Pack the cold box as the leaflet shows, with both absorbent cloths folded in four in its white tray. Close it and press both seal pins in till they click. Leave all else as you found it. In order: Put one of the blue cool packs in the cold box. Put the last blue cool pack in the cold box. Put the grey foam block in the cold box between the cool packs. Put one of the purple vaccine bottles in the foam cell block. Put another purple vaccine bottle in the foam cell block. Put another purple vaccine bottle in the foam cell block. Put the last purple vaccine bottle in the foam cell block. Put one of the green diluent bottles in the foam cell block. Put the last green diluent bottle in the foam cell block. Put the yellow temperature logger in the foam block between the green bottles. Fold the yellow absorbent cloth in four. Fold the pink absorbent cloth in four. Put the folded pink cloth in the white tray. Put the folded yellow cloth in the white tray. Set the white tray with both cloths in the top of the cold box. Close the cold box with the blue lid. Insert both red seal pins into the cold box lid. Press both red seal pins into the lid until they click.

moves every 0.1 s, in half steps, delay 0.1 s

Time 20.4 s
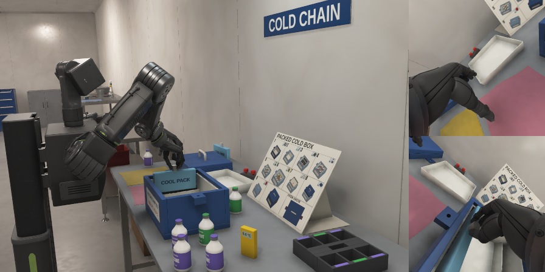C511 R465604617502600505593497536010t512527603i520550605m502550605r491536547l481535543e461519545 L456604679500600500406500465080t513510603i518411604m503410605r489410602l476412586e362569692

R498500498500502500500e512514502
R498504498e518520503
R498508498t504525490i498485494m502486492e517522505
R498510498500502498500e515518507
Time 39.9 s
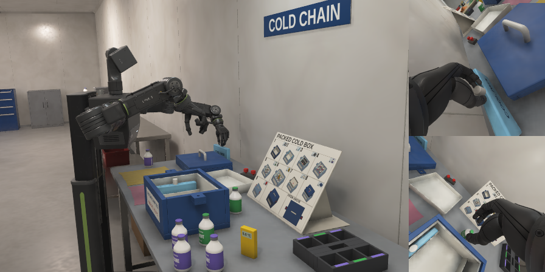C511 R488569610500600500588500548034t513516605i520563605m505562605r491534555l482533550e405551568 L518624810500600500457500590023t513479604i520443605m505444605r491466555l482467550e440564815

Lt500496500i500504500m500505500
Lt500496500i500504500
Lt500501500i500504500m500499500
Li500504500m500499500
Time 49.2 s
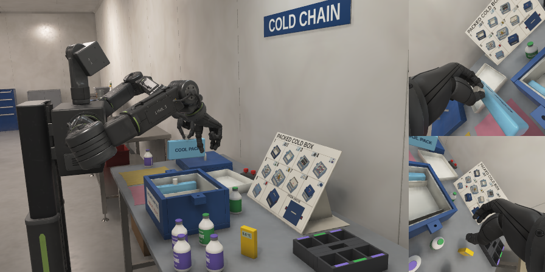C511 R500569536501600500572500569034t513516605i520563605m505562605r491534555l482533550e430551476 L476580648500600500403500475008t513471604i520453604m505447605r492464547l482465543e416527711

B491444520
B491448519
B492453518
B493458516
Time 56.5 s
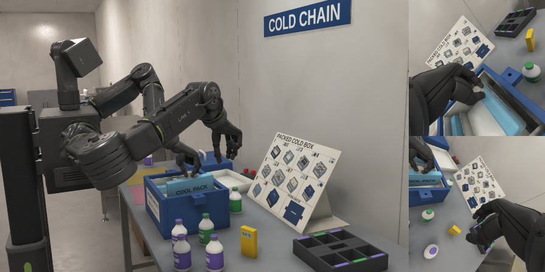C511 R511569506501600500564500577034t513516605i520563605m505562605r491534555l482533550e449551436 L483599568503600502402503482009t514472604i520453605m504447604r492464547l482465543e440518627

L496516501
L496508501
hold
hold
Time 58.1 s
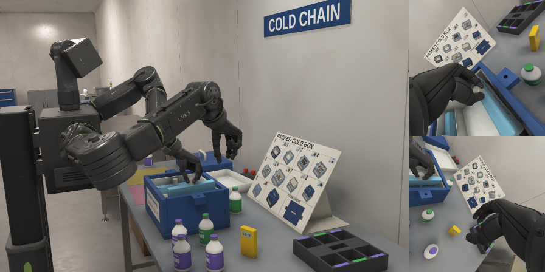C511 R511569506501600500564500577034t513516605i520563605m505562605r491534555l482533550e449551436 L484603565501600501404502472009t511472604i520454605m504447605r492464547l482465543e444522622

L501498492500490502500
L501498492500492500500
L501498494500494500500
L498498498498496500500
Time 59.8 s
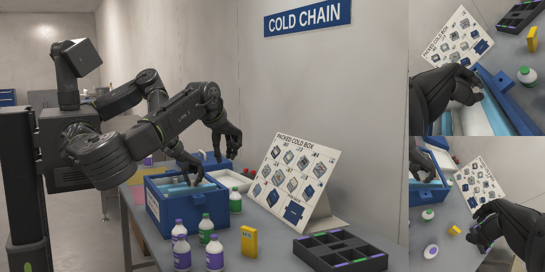C511 R511569506501600500564500577034t513516605i520563605m505562605r491534555l482533550e449551436 L485604562500600501404500471009t510472604i519454604m504447605r492464547l482465543e445524620

hold
hold
L498500502
L498502502
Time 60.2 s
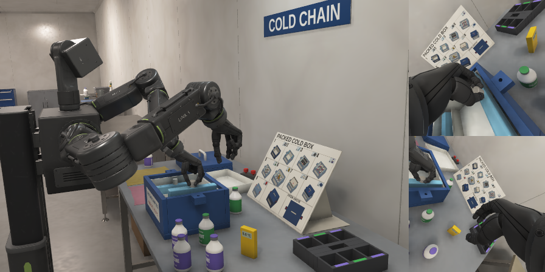C511 R511569506501600500564500577034t513516605i520563605m505562605r491534555l482533550e449551436 L485604562500600501404500472009t511472604i519453604m504447605r492464547l482465543e445524620

L498508502e503502494
L496510501
L496512501
L496514501e508518501
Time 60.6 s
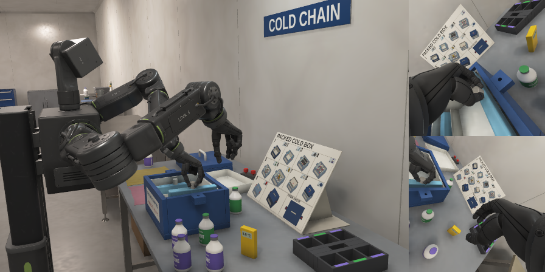C511 R511569506501600500564500577034t513516605i520563605m505562605r491534555l482533550e449551436 L485605562500600500404500472009t511472604i519453604m504447605r492464547l482465543e446524620

L498514502500496500500e510524502
L497518504500494500500i499502499m500519489
L497522507500490500500
L494526509500486500500e513530498
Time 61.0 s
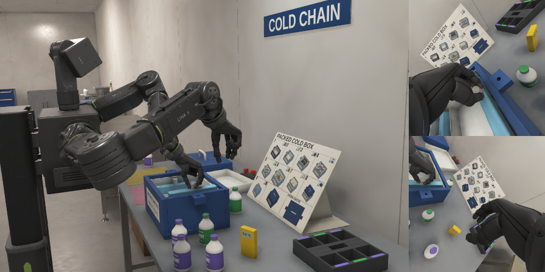C511 R510569506501600500564500577034t513516605i520563605m505562605r491534555l482533550e449551436 L485606562500600501404501470009t511472604i519454604m504447604r492464547l482465543e447526620

L494530511500482502500t505476490i499508497m500514496e516540503
L494534511498482502500e516544503
L493536513498482502500e516546503
L499498504500500500500e500500498
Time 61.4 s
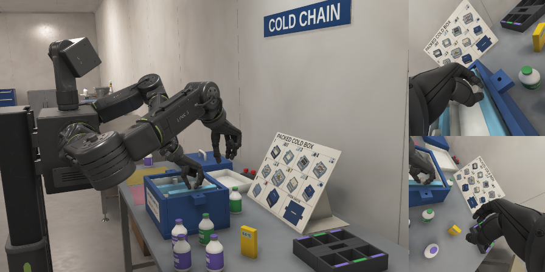C511 R510569506501600500564499577034t513516605i520563605m505562605r491534555l482533550e449551436 L485607562501600500407501463009t511471603i520454604m506446604r492464547l482465543e448529620

Le499492496
hold
hold
hold
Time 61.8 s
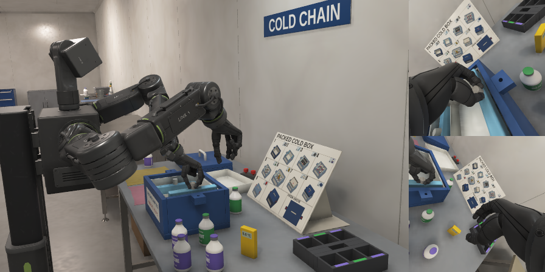C511 R511569506500600500564500577034t513516605i520563605m505562605r491534555l482533550e449551436 L486607563501600500407501462009t512472603i520455604m506446605r492464547l482465543e448529620

hold
L498500502
hold
L497496504498500500500e496492497
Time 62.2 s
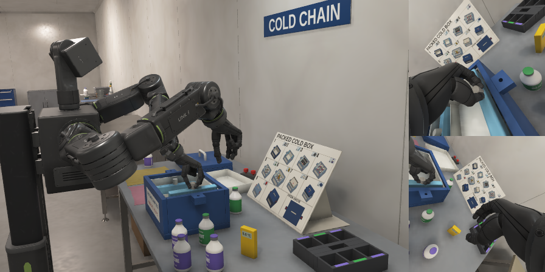C511 R511569506501600500564500577034t513516605i520563605m505562605r491534555l482533550e449551436 L486606563501600500407501463009t512472603i520454604m506446605r492464547l482465543e448529620

L497496504494502499500e494486501
L495496505490504498500e491482506
L495496505488504498500
L495496507487504495500e490492519
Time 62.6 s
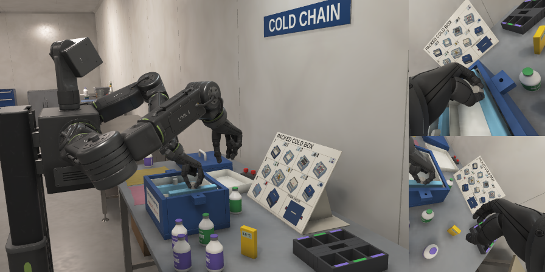C511 R511569506501600500564500577034t513516605i520563605m505562605r491534555l482533550e449551436 L485606563502600497407501464009t512472604i520454604m506446605r492464547l482465543e447527621

L495498505489504496500e492498519
L495502505
L498506502494502499500
L498506502t503477490m498516493
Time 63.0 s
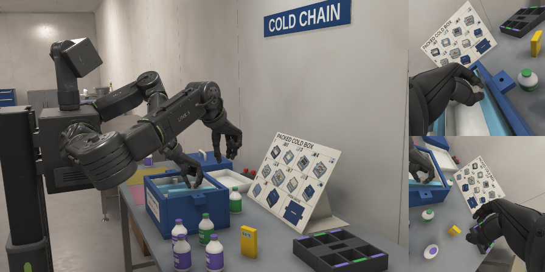C511 R511569506501600500564500577034t513516605i520563605m505562605r491534555l482533550e449551436 L485607563504600492406501466009t512471603i520454604m506445606r492464547l482465543e446526624

L498508502
L498506502
L498504502t503476490m499518493
hold
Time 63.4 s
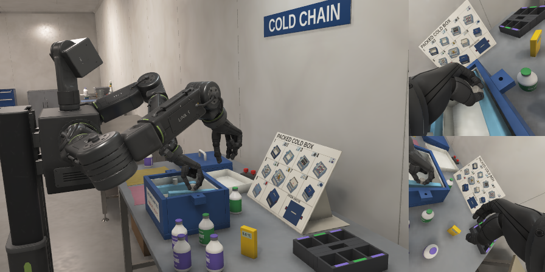C511 R511569506501600500564500577034t513516605i520563605m505562605r491534555l482533550e449551436 L485608563504599490406500466008t511471603i520455604m505445606r492464547l482465543e446527624

hold
Lm501519490
hold
hold
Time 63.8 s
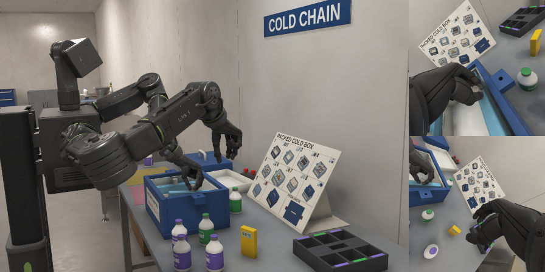C511 R511569506501600500564500577034t513516605i520563605m505562605r491534555l482533550e449551436 L485608564504599490406500466007t510470603i519457603m504445607r492464547l482465543e446528624

L496500501i499504499m500520490
L496504501
L498510502
L498514502
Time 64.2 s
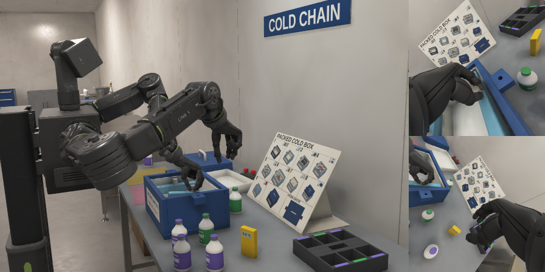C511 R511569506501600500564500577034t513516605i520563605m505562605r491534555l482533550e449551436 L485609563504599490406500466006t510470604i519458603m508445606r492464547l482465543e446528624

L497516504i499502499
L497516504
L495514505500496500500
L495514505500494500500
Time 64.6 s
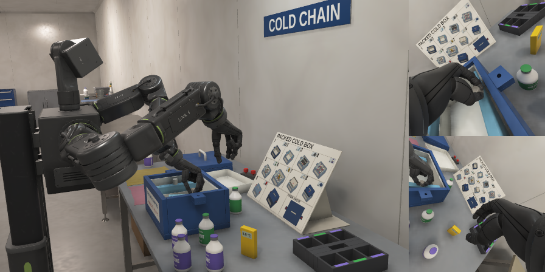C511 R511569506500600500564500577034t513516605i520563605m505562605r491534555l482533550e449551436 L485612564504599490406500466006t510470604i519458603m509445606r492464547l482465543e447530624

L495512505500492500500
L497512506500490500500
L497510504i500501500m496521490e506508489
L495510503500494500500e504502489
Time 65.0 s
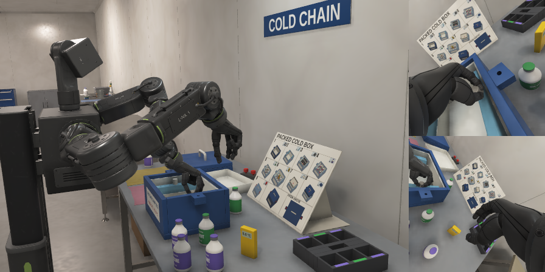C511 R511569506501600500564500577034t513516605i520563605m505562605r491534555l482533550e449551436 L485615564504599490408500461006t510470604i519458603m509445606r492464547l482465543e448532623

L495510503
L495510503
L498510502t504478490i499504497m499521489
L498508502
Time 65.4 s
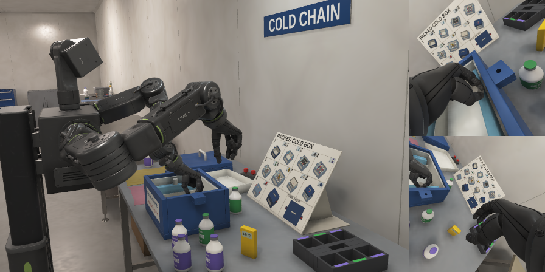C511 R511569506501600500564500577034t513516605i520563605m505562605r491534555l482533550e449551436 L485617565504599491408500460006t510470603i519459603m505445607r492464547l482465543e449532622

hold
Lt504477490i499500500
hold
hold
L497502504t502488496m502511495
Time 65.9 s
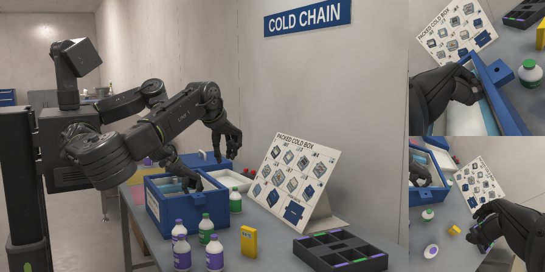C511 R511569506501600500564500577034t513516605i520563605m505562605r491534555l482533550e449551436 L485618564504599491408500460004t510471604i518461601m502446606r492464547l482465543e449533622

L497504504t501500500i501500500m500501500
Lt500501500i500499500m500499500
Lt500501500i501498500m499498500
Lt500501500i501497501m499498500
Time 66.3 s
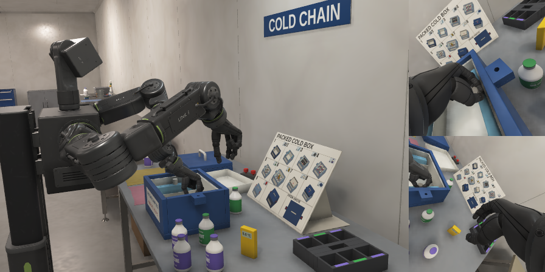C511 R511569506501600500564500577034t513516605i520563605m505562605r491534555l482533550e449551436 L485618564504599491408500460008t510473604i518461601m503444606r492464547l482465543e449533622

Lt500502500i501496501m499498500
Lt501510500i502483504m500492500r500501503l500500502
Lt502512500i503476504m502492500l500501503
Lt502509500i503472503m503495499r500502506l500502505
Li500485501m503500499
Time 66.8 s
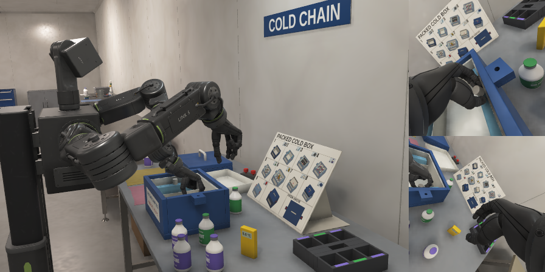C511 R511569506501600500564500577034t513516605i520563605m505562605r491534555l482533550e449551436 L485618565504599491409500460030t511482604i521443604m503436606r492465550l482466545e449534622

Lt501500500i499497500r500500503l500500503
Li499504500r500500502l501500501
Ll501500501
Lr500500502l500500501
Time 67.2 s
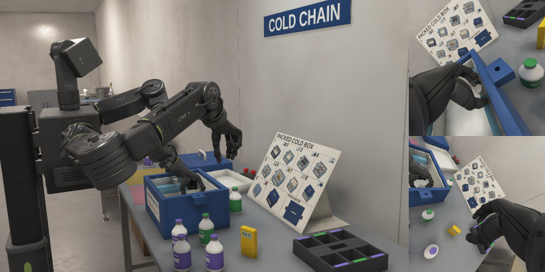C511 R511569506501600500564500577034t513516605i520563605m505562605r491534555l482533550e449551436 L485618564504599491409500459034t512484604i520436605m505437605r492466554l482467548e449534622

Ll500500501
Ll500500501
hold
L498496502
L498490502
L497480504
L497470504
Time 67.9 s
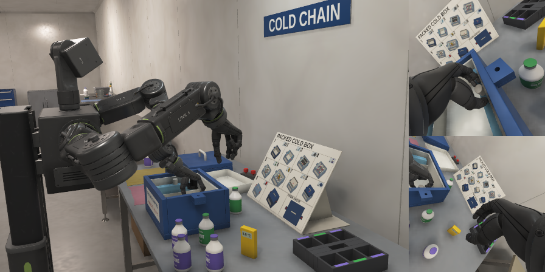C511 R511569506501600500564500577034t513516605i520563605m505562605r491534555l482533550e449551436 L485618565504599491409500460034t512484604i520438605m505437605r492466555l482467550e449533622

L497460504
L495456503
L495452505
L494444511e479462514
